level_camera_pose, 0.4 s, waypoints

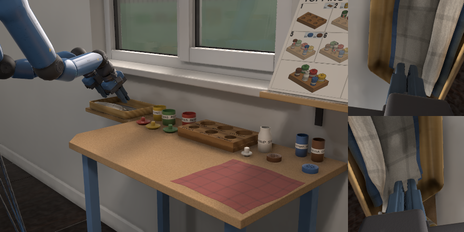R -218 376 1765, 41 83 37, 61 -55 57, 6. L -325 375 1879, 40 83 38, -61 56 -57, 6. Base. Camera 447, 0 25 97, 100 1 0
R445594691541583537561445557006 L419594720540583538439556443006 B500500500

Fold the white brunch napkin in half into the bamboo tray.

R449604695530592527567460562000 L423603723530591528433541438000
